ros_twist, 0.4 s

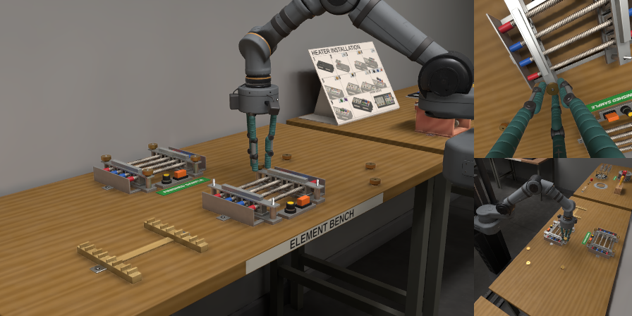R 615 196 57, -1 0 -100, -31 95 0, 31. Base. Camera -287 1232 487, 66 -70 -29, -73 -68 -1

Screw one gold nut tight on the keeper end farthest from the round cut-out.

twist: {linear: {x: 0.000, y: 0.000, z: 0.000}, angular: {x: 0.02, y: 0.00, z: 2.08}}
gripper: {position: 0.031}
cmd_vel: {linear: {x: 0.000, y: 0.000}, angular: {z: 0.000}}
